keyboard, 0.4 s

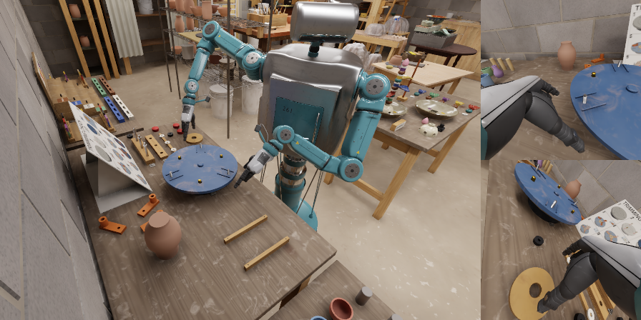R -234 645 1050, 0 100 0, -23 0 -97, 72, tips 15 -13 123, 15 106 124, 6 44 74. L 25 618 703, -54 82 18, 31 -1 95, 72, tips 15 12 123, 16 -106 124, 6 -44 74. Base. Camera 706, 2 61 79, 100 -3 0

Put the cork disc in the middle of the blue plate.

R> d4 r3 w8 x1 L> x1
